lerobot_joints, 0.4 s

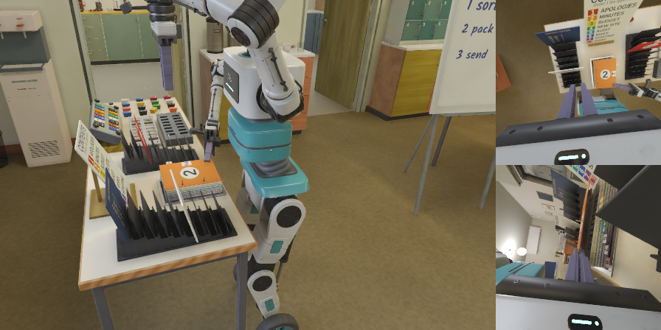R joints 0 77 -71 121 15 34 -86, 216 -103 877, 28 95 -15, 2 -17 -99, 1. L joints 150 31 -111 94 -40 101 -118, 361 146 1267, 0 0 -100, 6 -100 0, 14. Torso joints 398. Base. Camera 425 1107 1540, -26 -83 -49, -96 29 3
{"right_j1.pos": 0.2, "right_j2.pos": 76.6, "right_j3.pos": -71.0, "right_j4.pos": 120.7, "right_j5.pos": 14.7, "right_j6.pos": 33.8, "right_j7.pos": -85.5, "right_grip.pos": 1, "left_j1.pos": 149.6, "left_j2.pos": 31.3, "left_j3.pos": -110.9, "left_j4.pos": 94.3, "left_j5.pos": -40.3, "left_j6.pos": 100.6, "left_j7.pos": -118.4, "left_grip.pos": 11, "t1.pos": 398.5, "forward.pos": 0.0, "left.pos": 0.0, "turn_left.pos": 0.0}

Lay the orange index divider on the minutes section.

{"right_j1.pos": 0.2, "right_j2.pos": 76.6, "right_j3.pos": -71.0, "right_j4.pos": 120.7, "right_j5.pos": 14.8, "right_j6.pos": 33.7, "right_j7.pos": -85.6, "right_grip.pos": 14, "left_j1.pos": 149.6, "left_j2.pos": 31.3, "left_j3.pos": -110.9, "left_j4.pos": 94.3, "left_j5.pos": -40.3, "left_j6.pos": 100.6, "left_j7.pos": -118.4, "left_grip.pos": 11, "t1.pos": 398.5, "forward.pos": -0.1, "left.pos": 0.0, "turn_left.pos": 0.0}
